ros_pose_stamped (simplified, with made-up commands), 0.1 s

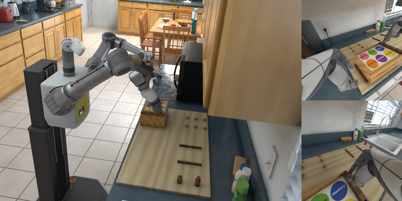R 563 54 134, 35 24 -90, 57 -82 0, 1, tips 17 38 134, 17 61 135, 7 49 67, -11 46 60. L 479 327 139, -7 -41 -91, -99 17 0, 24, tips 14 -23 134, 16 -79 136, 7 -47 80, -11 -43 72. Base. Camera 706 -1369 907, -12 89 -45, 98 16 6
right_pose: {position: {x: 0.5633, y: 0.0537, z: 0.1343}, orientation: {x: -0.931, y: -0.291, z: -0.209, w: 0.065}}
right_gripper: {position: 0.0008}
right_thumb: {thumb_x: 0.0165, thumb_y: 0.0380, thumb_z: 0.1336}
right_index: {index_x: 0.0174, index_y: 0.0614, index_z: 0.1353}
right_middle: {middle_x: 0.0072, middle_y: 0.0487, middle_z: 0.0674}
right_ring: {ring_x: -0.0109, ring_y: 0.0462, ring_z: 0.0599}
left_pose: {position: {x: 0.4793, y: 0.3272, z: 0.1390}, orientation: {x: 0.631, y: -0.747, z: 0.136, w: 0.160}}
left_gripper: {position: 0.0242}
left_thumb: {thumb_x: 0.0140, thumb_y: -0.0227, thumb_z: 0.1337}
left_index: {index_x: 0.0162, index_y: -0.0791, index_z: 0.1356}
left_middle: {middle_x: 0.0069, middle_y: -0.0471, middle_z: 0.0800}
left_ring: {ring_x: -0.0105, ring_y: -0.0431, ring_z: 0.0716}
base: {forward: 0.0000, left: 0.0000, turn_left: 0.000}

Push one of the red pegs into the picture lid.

right_pose: {position: {x: 0.5634, y: 0.0546, z: 0.1194}, orientation: {x: -0.932, y: -0.291, z: -0.207, w: 0.065}}
right_gripper: {position: 0.0000}
right_thumb: {thumb_x: 0.0215, thumb_y: 0.0750, thumb_z: 0.1147}
right_index: {index_x: 0.0252, index_y: 0.0243, index_z: 0.1133}
right_middle: {middle_x: 0.0072, middle_y: 0.0487, middle_z: 0.0672}
right_ring: {ring_x: -0.0108, ring_y: 0.0461, ring_z: 0.0603}
left_pose: {position: {x: 0.4799, y: 0.3274, z: 0.1387}, orientation: {x: 0.631, y: -0.747, z: 0.136, w: 0.160}}
left_thumb: {thumb_x: 0.0142, thumb_y: -0.0225, thumb_z: 0.1338}
left_index: {index_x: 0.0163, index_y: -0.0788, index_z: 0.1350}
left_middle: {middle_x: 0.0062, middle_y: -0.0470, middle_z: 0.0800}
left_ring: {ring_x: -0.0105, ring_y: -0.0431, ring_z: 0.0717}
base: {forward: 0.0000, left: -0.0001, turn_left: 0.000}
